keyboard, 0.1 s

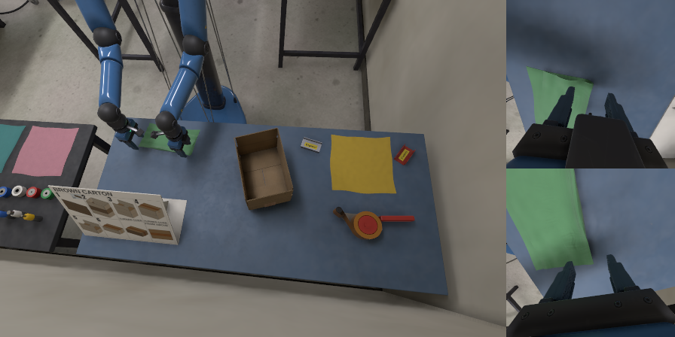R -600 998 513, -1 100 -4, -19 -4 -98, 56. L -369 998 468, 0 100 -3, -19 -3 -98, 56. Base. Camera 1067, -6 94 34, 100 6 0

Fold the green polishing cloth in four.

R> r8 w3 k1 z3 L> d1 r7 w3 k1 z4
